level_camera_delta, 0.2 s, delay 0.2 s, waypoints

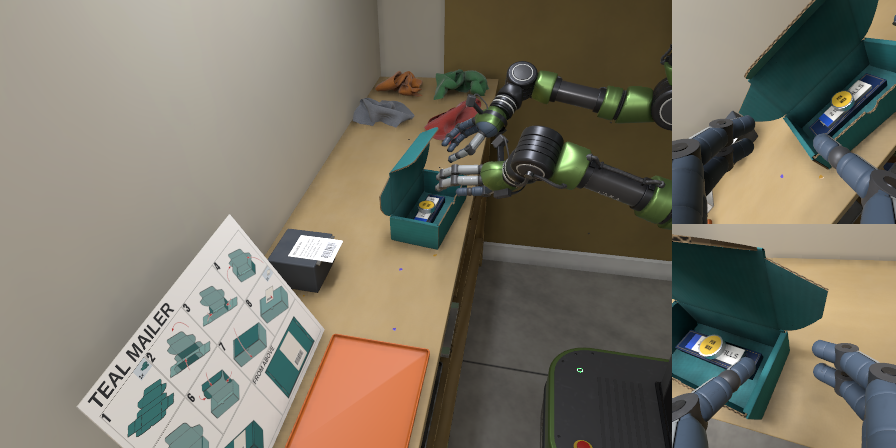R 225 697 1267, -78 62 1, 3 2 100, 51, tips 0 -35 145, 12 33 146, -12 34 146. L 184 644 1014, -74 44 51, 65 65 39, 53, tips 0 36 145, 12 -34 147, -12 -35 147. Base. Camera 1674, -6 58 82, 100 10 0

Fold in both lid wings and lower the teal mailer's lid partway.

R491480533499466517501t500499500i500500500m500500500 L472511478526502472501i500500500m500500500 B500500500
